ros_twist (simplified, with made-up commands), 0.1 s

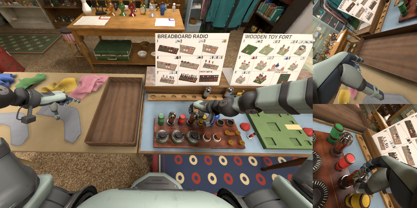R 446 -182 875, -3 3 -100, 86 50 -1, 32, tips 12 17 104, 21 62 106, 5 61 105, -8 36 47. L 402 387 975, 0 0 -100, -86 50 0, 61, tips 12 11 103, 13 -89 104, 5 -36 62, -9 -34 55. Base. Camera 126 13 1397, 59 0 -80, 2 -100 1

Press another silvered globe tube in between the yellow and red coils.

right_twist: {linear: {x: 0.000, y: 0.000, z: 0.000}, angular: {x: 0.00, y: 0.00, z: 0.00}}
right_gripper: {position: 0.016}
right_thumb: {thumb_x: 0.011, thumb_y: 0.100, thumb_z: -0.065}
right_index: {index_x: -0.005, index_y: -0.055, index_z: -0.025}
right_middle: {middle_x: -0.005, middle_y: -0.056, middle_z: -0.025}
right_ring: {ring_x: 0.000, ring_y: 0.000, ring_z: 0.000}
left_twist: {linear: {x: 0.000, y: 0.000, z: 0.000}, angular: {x: 0.00, y: 0.00, z: 0.00}}
left_gripper: {position: 0.061}
left_thumb: {thumb_x: 0.000, thumb_y: 0.000, thumb_z: 0.000}
left_index: {index_x: 0.000, index_y: 0.000, index_z: 0.000}
left_middle: {middle_x: 0.000, middle_y: 0.000, middle_z: 0.000}
left_ring: {ring_x: 0.000, ring_y: 0.000, ring_z: 0.000}
cmd_vel: {linear: {x: 0.000, y: 0.000}, angular: {z: 0.00}}
